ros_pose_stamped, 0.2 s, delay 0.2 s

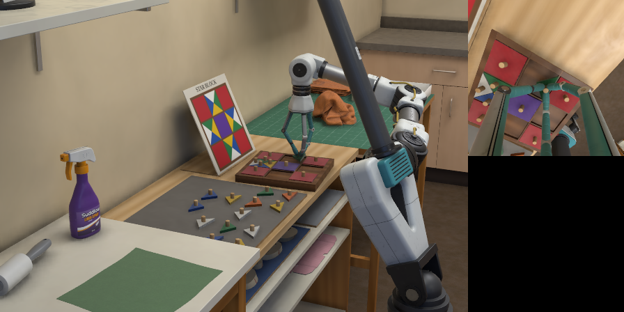R 597 -446 812, 0 0 -100, -97 -23 0, 7, tips 0 -10 198, 8 5 198, -9 5 198. Base. Camera -509 1644 1590, 52 -79 -32, -84 -55 0
pose: {position: {x: 0.5965, y: -0.4459, z: 0.8121}, orientation: {x: 0.784, y: -0.621, z: 0.002, w: 0.001}}
gripper: {position: 0.0067}
thumb: {thumb_x: 0.0000, thumb_y: -0.0098, thumb_z: 0.1983}
index: {index_x: 0.0076, index_y: 0.0046, index_z: 0.1984}
middle: {middle_x: -0.0091, middle_y: 0.0053, middle_z: 0.1984}
base: {forward: 0.0000, left: 0.0000, turn_left: 0.000}

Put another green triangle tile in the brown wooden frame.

pose: {position: {x: 0.5947, y: -0.4456, z: 0.8024}, orientation: {x: 0.780, y: -0.626, z: 0.001, w: 0.001}}
gripper: {position: 0.0000}
thumb: {thumb_x: 0.0000, thumb_y: 0.0008, thumb_z: 0.1942}
index: {index_x: -0.0083, index_y: -0.0035, index_z: 0.1915}
middle: {middle_x: 0.0060, middle_y: -0.0033, middle_z: 0.1920}
